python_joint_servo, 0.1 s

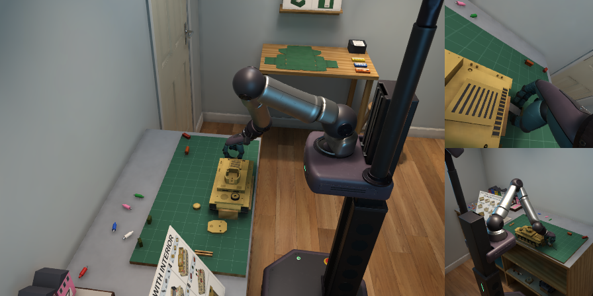R joints -14 64 -46 126 -38 -51 57, 433 -159 46, 0 0 -100, 96 -27 0, 26, tips 15 27 125, 24 67 126, 6 67 126, -10 40 66, -21 39 60. Torso joints 801. Base. Camera 291 1112 1010, 12 -81 -58, -99 -15 0
arm.servo_j([-0.252, 1.115, -0.807, 2.205, -0.662, -0.887, 0.990])
arm.gripper.move(0.026)
arm.move_thumb(0.015, 0.027, 0.125)
arm.move_index(0.024, 0.067, 0.126)
arm.move_middle(0.006, 0.067, 0.126)
arm.move_ring(-0.010, 0.040, 0.066)
arm.move_little(-0.021, 0.039, 0.060)
torso.move(0.801)
base.move(0.000, 0.000, 0.000)

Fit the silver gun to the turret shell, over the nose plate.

arm.servo_j([-0.247, 1.152, -0.786, 2.193, -0.623, -0.900, 0.976])
arm.move_index(0.024, 0.068, 0.125)
